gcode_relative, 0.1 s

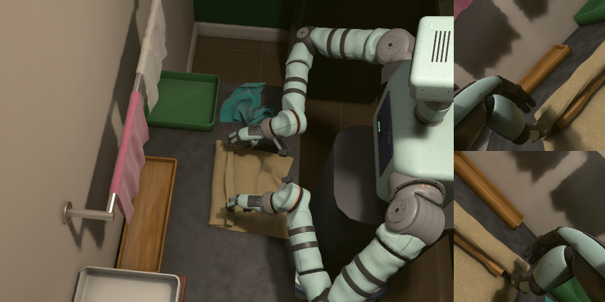R 448 -76 79, 29 3 -96, 96 0 29, 30, tips 13 18 104, 18 61 105, 3 61 105. L 434 130 80, 29 -2 -96, -96 -1 -29, 29, tips 13 -18 104, 18 -60 105, 3 -60 105. Base. Camera 439 671 1471, 3 -46 -89, -100 -9 2

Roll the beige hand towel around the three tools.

T1 G91 G1 X-6.6 Y-0.9 Z5.9 A-0.3 B1.5 C-0.3 S30.3
T2 G91 G1 X-6.4 Y3.2 Z6.0 A-0.4 B2.0 C0.0 S30.3
